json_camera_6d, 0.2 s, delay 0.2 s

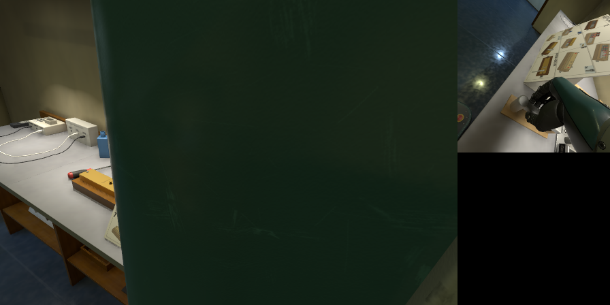R 34 379 590, -10 90 42, -89 -27 37, 12, tips 16 34 124, 21 62 125, 4 61 126, -12 61 121, -28 57 109. Base. Camera 637, 11 -90 -42
{"arm": {"position": [0.034, 0.379, 0.590], "rotation": [-0.453, 0.336, -0.826, -0.886, -0.275, 0.374], "gripper": 0.012, "thumb": [0.016, 0.034, 0.124], "index": [0.021, 0.062, 0.125], "middle": [0.004, 0.061, 0.126], "ring": [-0.012, 0.061, 0.121], "little": [-0.028, 0.057, 0.109]}, "base": [0.000, 0.000, 0.000]}

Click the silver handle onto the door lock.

{"arm": {"position": [0.045, 0.344, 0.579], "rotation": [-0.498, 0.321, -0.806, -0.861, -0.292, 0.416], "gripper": 0.000, "thumb": [0.019, 0.064, 0.111], "index": [0.020, 0.044, 0.119], "middle": [0.005, 0.050, 0.121], "ring": [-0.012, 0.057, 0.120], "little": [-0.028, 0.057, 0.109]}, "base": [0.000, 0.000, 0.000]}
